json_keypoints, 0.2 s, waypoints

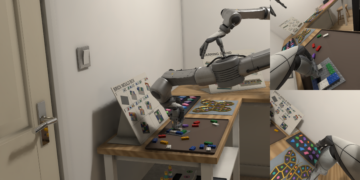R 523 -422 297, 0 0 -100, 100 0 0, 104, tips 9 -10 133, 25 112 135, 7 113 135, -11 113 131. L 682 35 17, 1 0 -100, 40 92 0, 0, tips 19 -47 119, 20 -57 120, 7 -47 73, -11 -43 65. Camera 469 1637 528, 24 -95 -19, -97 -23 -6
{"right": {"points": [523.4, -421.9, 417.1, 461.5, -421.9, 297.1, 585.2, -421.8, 297.1], "thumb": [8.8, -10.0, 133.1], "index": [24.9, 112.3, 134.9], "middle": [6.5, 112.7, 135.3], "ring": [-11.4, 113.1, 131.3]}, "left": {"points": [681.5, 34.9, 137.2, 686.4, 44.0, 17.3, 678.4, 25.7, 17.2], "thumb": [19.4, -47.1, 119.0], "index": [20.2, -56.8, 120.2], "middle": [7.0, -46.9, 73.0], "ring": [-11.0, -43.3, 65.2]}}

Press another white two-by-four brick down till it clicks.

{"right": {"points": [526.1, -421.1, 416.6, 464.1, -421.3, 296.7, 587.8, -421.1, 296.5]}, "left": {"points": [680.7, 36.8, 120.1, 685.3, 46.4, 0.2, 677.4, 28.0, 0.0], "thumb": [19.4, -53.6, 117.0], "index": [21.3, -49.4, 117.1], "middle": [7.0, -46.8, 77.1], "ring": [-11.0, -43.8, 68.8]}}
